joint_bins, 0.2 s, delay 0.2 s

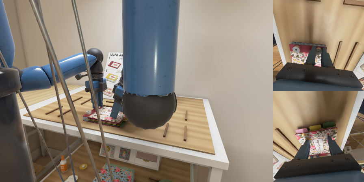R joints -23 -12 116 18 -95 -64, 335 -33 44, 1 34 -94, -100 1 0, 60. L joints -23 -5 111 0 -106 -73, 375 88 44, 0 0 -100, 99 -11 0, 22. Torso joints 714. Base. Camera -222 -291 316, 92 29 -28, 30 -95 1

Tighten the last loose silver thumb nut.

128 128 128 128 128 128 162 128 128 128 128 128 120 45 128 128 128 128
